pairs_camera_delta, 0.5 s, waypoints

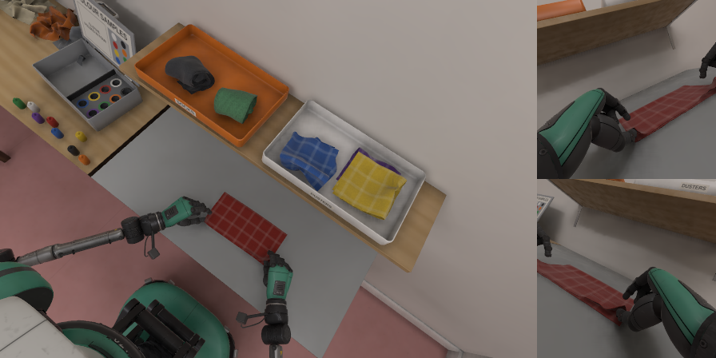R -2 256 927, -21 -35 91, 32 -91 -28, 9, tips 15 30 124, 15 65 125, 6 42 72, -10 40 63, -21 39 57. L -211 123 960, 60 18 78, -63 71 32, 9, tips 16 -30 124, 16 -64 125, 6 -44 72, -10 -40 62, -21 -39 57. Base. Camera 978, 11 -39 -91

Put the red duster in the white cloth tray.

R: position x=+41 y=+18 z=-35 grip=+9 thumb thumb_x=+0 thumb_y=-5 thumb_z=+0 index index_x=+0 index_y=+5 index_z=+0 middle middle_x=+0 middle_y=+1 middle_z=+2 ring ring_x=+0 ring_y=+0 ring_z=+4 little little_x=+0 little_y=+0 little_z=+1 | L: position x=-37 y=-38 z=-21 grip=+9 thumb thumb_x=+0 thumb_y=+6 thumb_z=+0 index index_x=-1 index_y=-6 index_z=+0 middle middle_x=+0 middle_y=+0 middle_z=+1 ring ring_x=+0 ring_y=+0 ring_z=+3 little little_x=+0 little_y=+0 little_z=+2 | base forward=+0 left=+0 turn_left=+0.0
